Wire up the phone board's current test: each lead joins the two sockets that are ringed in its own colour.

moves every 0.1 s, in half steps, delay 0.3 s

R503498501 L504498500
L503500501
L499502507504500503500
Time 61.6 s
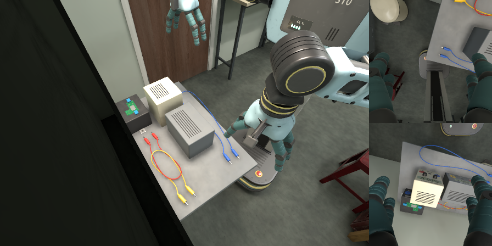C554 R502583409500600500574500433112t519434631i519566631m481566631r481434631e509552482 L542597307500600500426500567112t519566631i519434631m481434631r481566631e617559305

Re499498498 L492508518508502507500e502498499
Re499498498 L482514534514502513500e505496497
L475520552522502520500e511490494
Re499498498 L469524569531500524500e514492492
L466526584540496528500e518492491
Re499500498 L463526599551490532500e521490489
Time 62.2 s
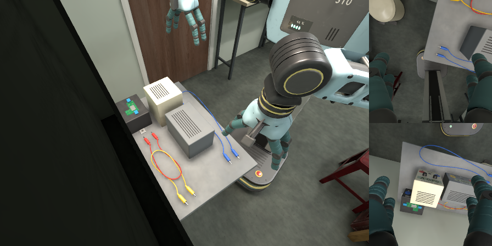C554 R501583409500600500574500433112t519434631i519566631m481566631r481434631e509552482 L540599309498600503426496568112t519566631i519434631m481434631r481566631e617559305

L463522608561480533500e525488487
L463516613572468532500e533488485
R504498500 L462508607581452529500e533488485
L458494591591434526500e534490484
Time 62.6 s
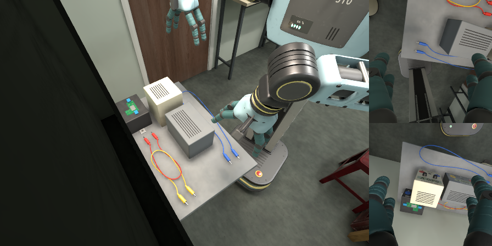C554 R501583409500600500574500433112t519434631i519566631m481566631r481434631e509552482 L534603321484596521428474564112t519566631i519434631m481434631r481566631e619557304

L449480566601416523500e541496483
L440462532610396518500e541502483
L434448495621380510500e539514484
L432438457632366500500
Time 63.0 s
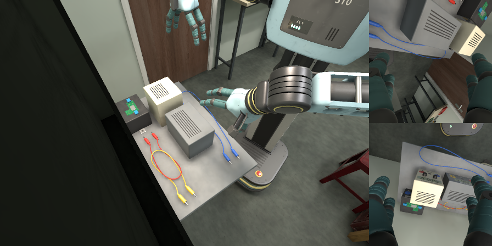C554 R502583409500600500574500433112t519434631i519566631m481566631r481434631e509552482 L527604339462578550424443532112t519566631i519434631m481434631r481566631e624555302

L441440420643356492500
L464456390653352484500
L498484369658350477500e544562488
L540526354657348468500
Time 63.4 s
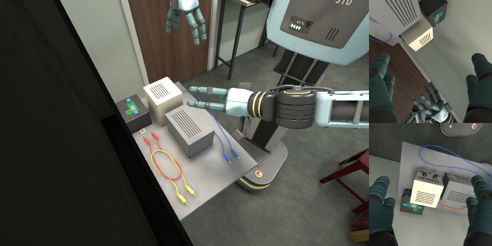C554 R502583409500600500574500433112t519434631i519566631m481566631r481434631e509552482 L516596342425540553434443451112t519566631i519434631m481434631r481566631e630555299

L590572350651348456500
L640610359640352443500e557538492
L681628385624362431500e566524492
L705624417608378426500
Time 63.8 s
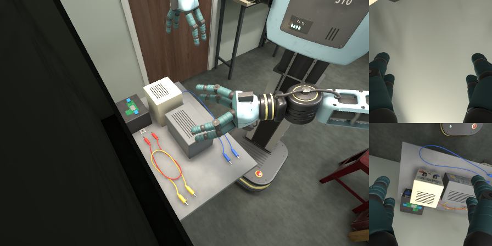C554 R502583409500600500574500433112t519434631i519566631m481566631r481434631e509552482 L511591323403524506498515401112t519566631i519434631m481434631r481566631e636562297

L713604452593398423500
L709578483580416425500
L693554505571432430500
L676532524564446436500e557484501
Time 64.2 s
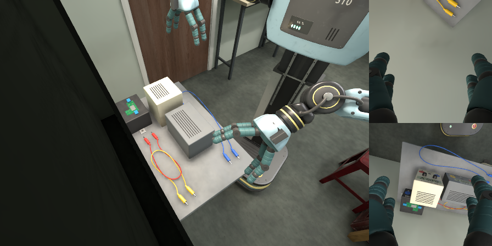C554 R502583409500600500574500433112t519434631i519566631m481566631r481434631e509552482 L534609302429563469570558457112t519566631i519434631m481434631r481566631e646567296

L653514532557456445500e551482502
L631500537547466452500
L605492535540474460500
L580490530531482470500
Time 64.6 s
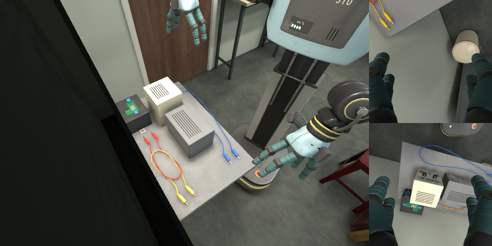C554 R502583409500600500574500433112t519434631i519566631m481566631r481434631e509552482 L565621301469593480594533511112t519566631i519434631m481434631r481566631e657566296

L555490523523488479500
hold
L515496508
L506498503503498496500
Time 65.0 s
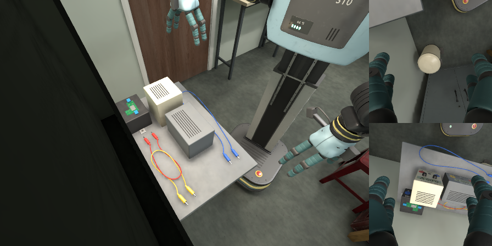C554 R502583409500600500574500433112t519434631i519566631m481566631r481434631e509552482 L584621307493600499595507531112t519566631i519434631m481434631r481566631e664564296

hold
hold
hold
hold
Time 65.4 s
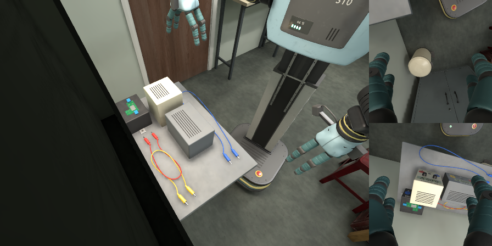C554 R502583409500600500574500433112t519434631i519566631m481566631r481434631e509552482 L588620308498600505594500534112t519566631i519434631m481434631r481566631e665564296

L503498501
L505498502
hold
hold
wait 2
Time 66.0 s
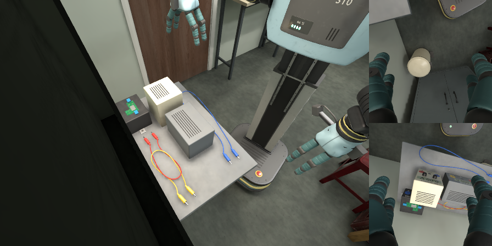C554 R502583409500600500574500433112t519434631i519566631m481566631r481434631e509552482 L588620308499600505594500534112t519566631i519434631m481434631r481566631e665564296

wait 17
R504500500t500501500i500499500m500499500r500501500 Lt500499500i500501500m500501500r500499500
R510508490500494500500t500512500i500488500m500488500r500512500 Lt500488500i500512500m500512500r500488500
R520518478500490500500
R542528473500484500500t500511500i500489500m500489500r500511500 Lt500489500i500511500m500511500r500489500
R565536472500478500500t500511499i500490499m500490499r500510499 Lt500489500i500511500m500511500r500489500
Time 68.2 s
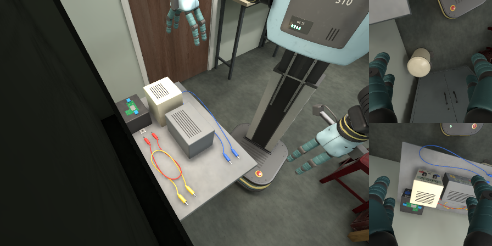C554 R502583409500600500574500433112t519435631i519565631m481565631r481435631e509552482 L588620309499600505594500534112t519565631i519435631m481435631r481565631e665564296

R581544466500474500500t500511497i500490499m500490499r500511499e488480473 Lt500489497i500511499m500511499r500489499
R587550458502470499500t500511492i500489495m500489495r500511495e482468458 Lt500489493i500511495m500511495r500489495
R582558442502466499500t500517483i500488487m500488487r500512487 Lt500485485i500511488m500511488r500489488
R572562427501464497500t500515484i500483483m500483483r500516483 Lt500485483i500516482m500516482r500484482
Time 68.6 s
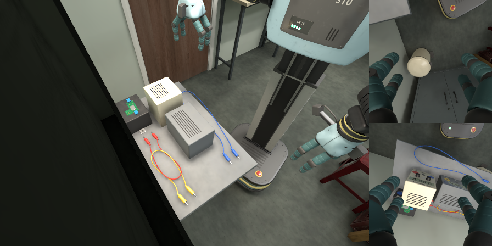C554 R508588405500600500580500440082t519451631i519550631m481550631r481450631e508550480 L588620308499600505594500534083t519549631i519450632m481450632r481551632e665564296

R565564418499462498500t500511488i500486485m500486485r500514485 Lt500488487i500514485m500514485r500486485
R560566413499460498500t500508493i500490489m500490489r500510489 Lt500492491i500511488m500511488r500489488
R559566412499460498500t500508496i500492493m500492493r500508493 Lt500492496i500509493m500509493r500491493
R558566410499460498500t500502498i500492496m500492496r500508496e489464365 Lt500497498i500508496m500508496r500492496
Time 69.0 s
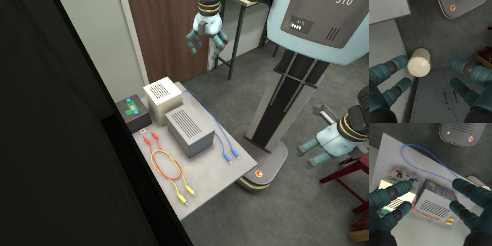C554 R520597396500600502589501454046t519471614i519533619m481533619r481467619e504543472 L588620309499600505594500534048t519530615i519466619m481466619r481534619e665564296

R558566410499462498500t500504499i500498498m500498498r500502498 Lt500496499i500502498m500502498r500497498
R558566410499462498500i500497499m500497499r500503499 Lt500497500i500504499m500504499r500496499
R558566410499462498500t500502499i500497498m500497498r500503498 Lt500496498i500506497m500506497r500494497
R557566408499460498500t500505497i500490495m500490495r500510495 Lt500499500i500503500m500503500r500497500
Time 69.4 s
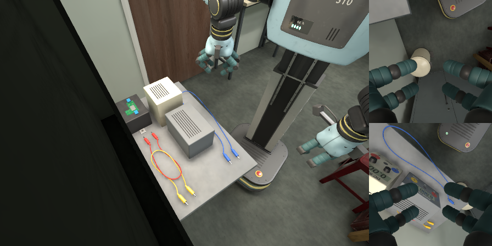C554 R529607382500600503597501474029t519477609i519523610m481523610r481477610e501535453 L588620308499600505594500534029t519523609i519477610m481477610r481523610e665564296

R556566406499460498500t500502499i500497498m500497498r500503498 Lt500495498i500507497m500507497r500493497
R557566408499460498500t500505498i500493497m500493497r500507497 Lt500500501i500499501m500499501r500501501
R556568409497460499500t500498502i500503503m500503503r500497503 Lt500501501
R553572413497460499500
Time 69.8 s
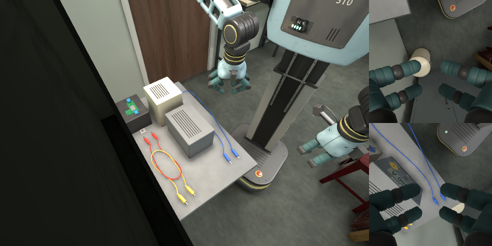C554 R537617368500600504600501494019t519482607i519517607m481517607r481482607e502534431 L588620308499600505594500534022t519519608i519481608m481481608r481519608e665564296

R548582420497460499500
R540590431500460500500i500502501m500502501r500498501
R525602446498460501500e538560427
R509608461498460501500
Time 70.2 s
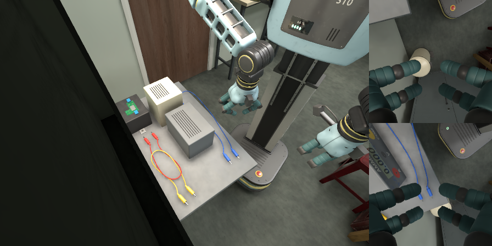C554 R545628354499600505599500515021t519481609i519518609m481518609r481482609e507540412 L588620308499600505594500534023t519519609i519481609m481481609r481519609e665564296

R485602467498464501500
R466590471498470501500
R458576473498476501500
R460564476498480501500
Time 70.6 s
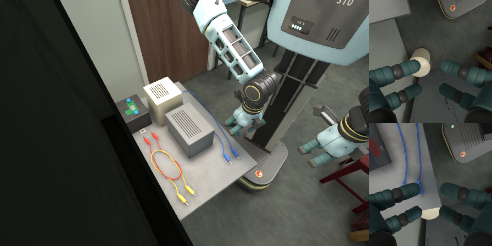C554 R549644345498600505593500536023t519481609i519519609m481519609r481481609e513550399 L588620308499600505594500534023t519519609i519480609m481480609r481519609e665564296

R471542484
hold
R493508499
hold
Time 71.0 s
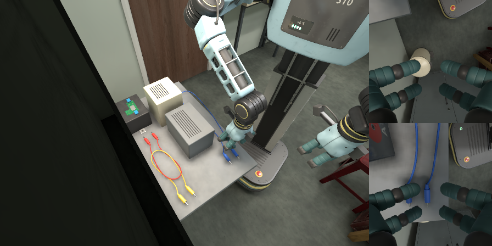C554 R544656341498600505588500548023t519481609i519519609m481519609r481481609e515559396 L588620308499600505594500534023t519519609i519480609m481480609r481519609e665564296

hold
hold
hold
hold
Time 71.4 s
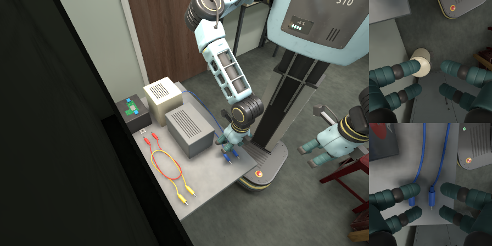C554 R542658340497600504587500550023t519481609i519519609m481519609r481481609e516561395 L588620308498600505594500534023t519519609i519480609m481480609r481519609e665564296

L498498505
R500498504
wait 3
R504508507500512500500i500499500m500499500r500501500
R506518511500522500500t500503498i500495497m500495497r500505497
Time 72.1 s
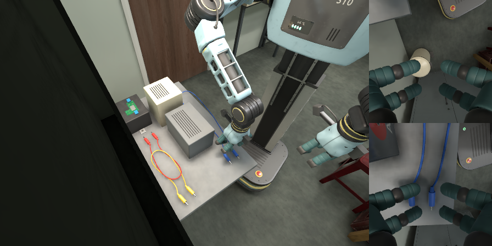C554 R542658340497600504587500550023t519481609i519519609m481519609r481481609e515561395 L588620309499600505594500534023t519519609i519480609m481480609r481519609e665564296

R508534511500526500500t500501500i500499500m500499500r500501500
R506544511500522500500t500505498i500494497m500494497r500506497
R504542507t500500501i500501501m500501501r500499501
R502534504t500500501i500501501m500501501r500499501
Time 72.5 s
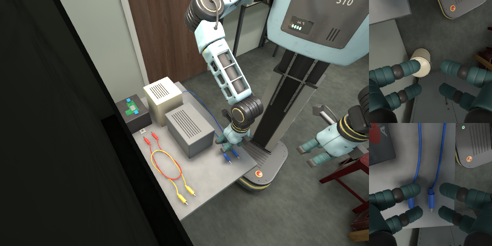C554 R543659341497600505590500544019t519482608i519517608m481517608r481483608e516561395 L588620309498600505594500534023t519519609i519480609m481480609r481519609e665564296

R501526502
R499520503
R500516504
R499510503
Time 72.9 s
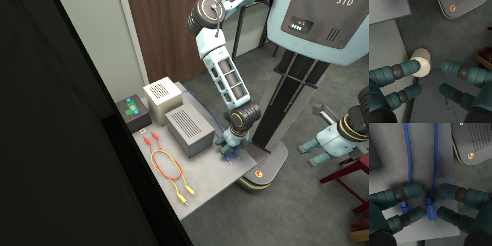C554 R543666341498600505593500537017t519483609i519517608m481517608r481483608e517565394 L588620309499600505594500534023t519519609i519480609m481480609r481519609e665564296

R501506502
hold
hold
R499502503500502500500
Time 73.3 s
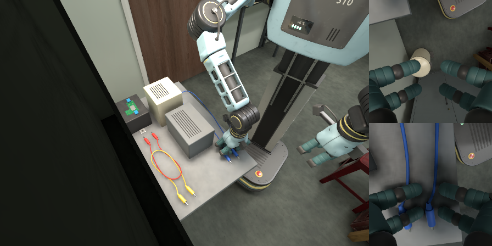C554 R543668341498600505593500537018t519483609i519517609m481517609r481483609e517567394 L588620309498600505594500534023t519519609i519480609m481480609r481519609e665564296

hold
R499504503r500500501
Rm500501501
R499506503
R499508503m500501502r500499502
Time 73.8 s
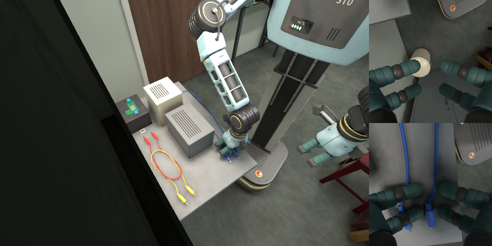C554 R543668341498600505593500536018t519483609i519517609m481517608r481483608e517567394 L588620309498600505594500534023t519519609i519480609m481480609r481519609e665564296

hold
hold
hold
Rt500505500i500495500m500496501r500504501 L498500501
hold
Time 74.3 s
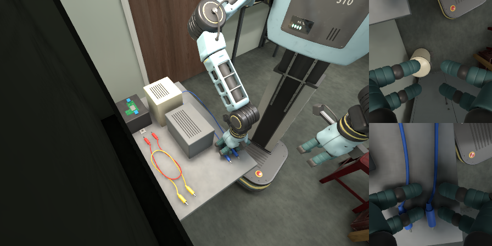C554 R543668341498600504593500536018t519483609i519517609m481517608r481483608e517568394 L588620309498600505594500534023t519519609i519480609m481480609r481519609e665564296

Rt500505500i500495500m500496501r500504501
Rt500505500i500495500m500497501r500504501
Rt500505500i500495500m500502502r500498502
Rt500505500i500495500
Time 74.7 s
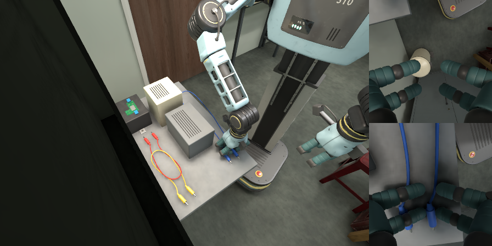C554 R543668341498600504593500536010t519487609i519514609m481514607r481487608e517568394 L588620309499600505594500534023t519519609i519480609m481480609r481519609e665564296

Rt500505500i500495500
R500506504t500505500i500495500
Rt500505500i500495500
Rt500505500i500495500
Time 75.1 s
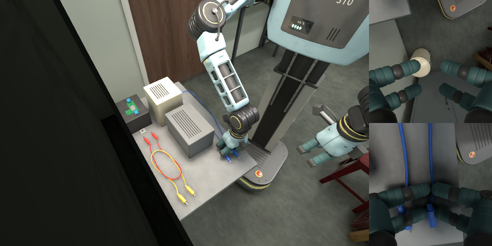C554 R543669341498600504593500536000t519493609i519508609m481513607r481488607e517568394 L588620309498600505594500534023t519519609i519480609m481480609r481519609e665564296

Ri500494499
R500508504i500494499
hold
Ri500496499
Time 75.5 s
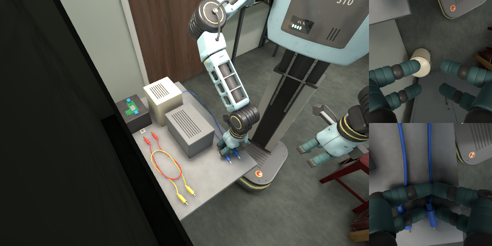C554 R543668341498600505593500536000t519496610i519507610m481514608r481487608e517568394 L588620309498600505594500534023t519519609i519480609m481480609r481519609e665564296

Rt500508493i500489491m500491494r500509494
Rt500513487i500481481m500482486r500518486
Rt500517481i500476472m500478478r500522478
Rm500480480r500520480
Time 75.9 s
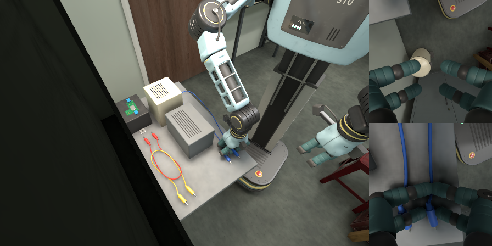C554 R543668341498600505593500536000t519496611i519507611m481514608r481486608e518568394 L588620309498600505594500534023t519519609i519480609m481480609r481519609e665564296

Rt500516483m500481481
Rt500515485i500478477m500483485r500517485
Rt500513488i500480481m500485488r500515488
Rt500512489i500482483m500487490r500513490
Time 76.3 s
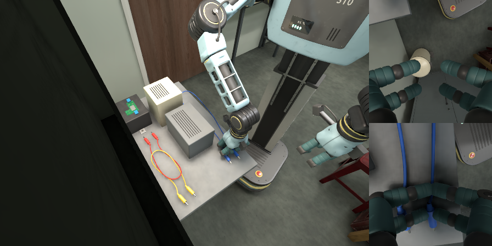C554 R544669341498600505593500536000t519497609i519507609m481510606r481490606e518568394 L588620309498600505594500534023t519519609i519480609m481480609r481519609e665564296

Rt500510491i500484487m500489493r500511493
Rt500509493i500487490m500492495r500508495
Rt500507495i500489492m500495497r500506497
Rt500508494m500494496
Ri500488491m500493495r500507495
Rm500492495r500508495
Rt500509493i500487490m500491494
Ri500486489r500509494
Rm500490494
Rt500510492i500485488m500490493r500510493
Rm500489493
Rt500510491i500484487m500489492r500511492
Rt500511491
Ri500483485m500488491r500512491
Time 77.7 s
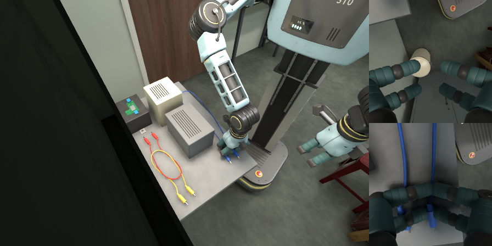C554 R543669341498600505593500536000t519496609i519507609m481511606r481489606e518568394 L588620309498600505594500534023t519519609i519480609m481480609r481519609e665564296

Rt500511490
Rt500512490m500487491r500513491
Rt500512489i500482484m500487490r500513490
R499500503
Ri500481483m500486489r500514489
Ri500482484m500487490r500513490
Rt500510491i500484487m500490493r500510493
Rt500509493i500487490m500492495r500508495
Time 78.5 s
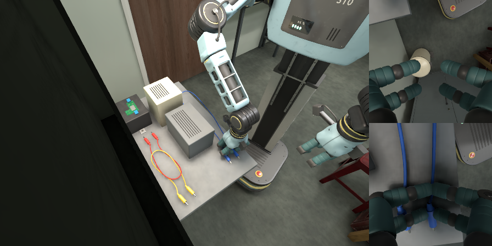C554 R543669341498600505593500536000t519497609i519507609m481511606r481490606e518568394 L588620309498600505594500534023t519519609i519480609m481480609r481519609e665564296

R499500503t500507495i500490493m500495498r500505498
Rt500505496i500493495m500498499r500502499
Rt500504497i500494496m500499500r500501500
hold
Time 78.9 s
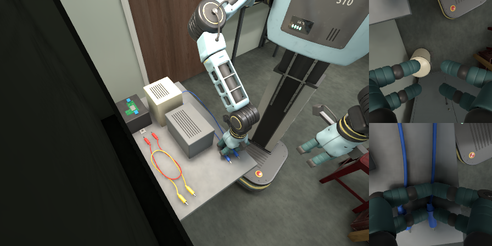C554 R543668341498600505593500536000t519496609i519507609m481511606r481490606e518568394 L588620309498600505594500534023t519519609i519480609m481480609r481519609e665564296

Rt500500498i500497497m500499500r500500501
Rt500492499i500504499m500503501r500497501
Rt500487499i500509499m500505501r500495501
Rt500489500i500509500m500505502r500495501
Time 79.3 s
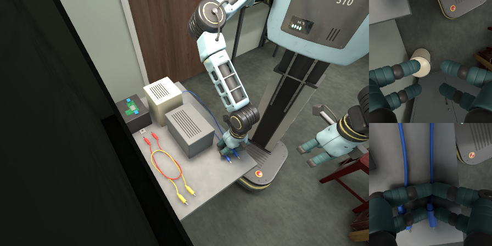C554 R543668341498600505593500536000t519496610i519508610m481512607r481488607e517568394 L588620309498600505594500534023t519519609i519480609m481480609r481519609e665564296

R502500504m500505502r500495502
Rr500495502
Rm500504502
Rm500504502
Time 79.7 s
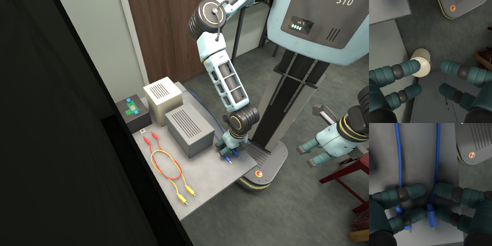C554 R543668341498600505593500536013t519485609i519514609m481515608r481485608e517568394 L588620309499600505594500534023t519519609i519480609m481480609r481519609e665564296

Rr500497502
Rm500503502
hold
R500502504m500502503
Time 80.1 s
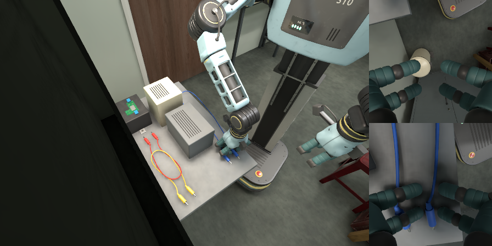C554 R544668341498600505593500536018t519483609i519517609m481517608r481482608e518568394 L588620309498600505594500534023t519519609i519480609m481480609r481519609e665564296

R500498504r500498503
R498494505
R498492505
R499492503
R499494503r500500501
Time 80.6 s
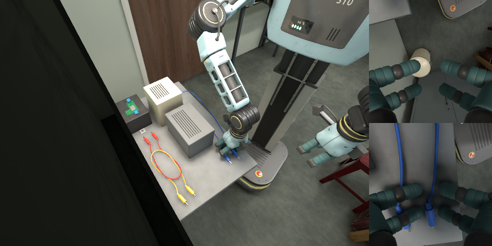C554 R544668341498600505593500536018t519483609i519517609m481518609r481482609e517567394 L588620309498600505594500534023t519519609i519480609m481480609r481519609e665564296

R501500502m500499499r500502499
R502506504m500498498r500502498
R501512502
R499512503
